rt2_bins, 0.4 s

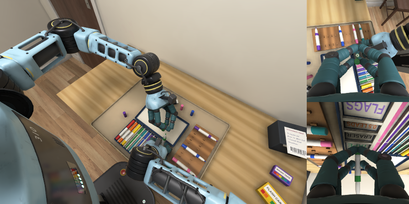R 351 -52 833, 49 15 -86, -29 96 0, 0, tips 19 -7 130, 19 6 130, -19 12 132, -19 -13 132. L 392 -35 957, -17 -61 -77, -98 7 16, 0, tips 19 7 130, 19 -6 130, -19 -15 131, -19 11 132. Base. Camera 225 -176 1431, 35 43 -83, 75 -67 -3

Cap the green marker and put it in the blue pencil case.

0 128 128 128 128 128 128 255 128 128 128 128 128 128 128 128 128 128 128 128 128 120 128 127 131 128 255 128 128 128 128 128 128 128 128 128 128 128 128 128 128 128
